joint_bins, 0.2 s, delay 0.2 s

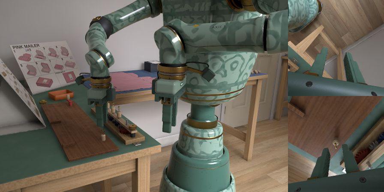R joints 72 9 -99 80 96 -89 142, 431 -4 77, 0 0 -100, -65 -76 0, 26. L joints 55 65 -72 125 98 -101 -139, 349 279 153, 0 -1 -100, 76 65 0, 35. Torso joints 394. Base. Camera 694 790 403, -45 -85 -28, -88 47 1

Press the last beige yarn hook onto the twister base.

124 126 128 122 124 131 124 61 128 128 128 128 128 128 128 81 128 128 128 128
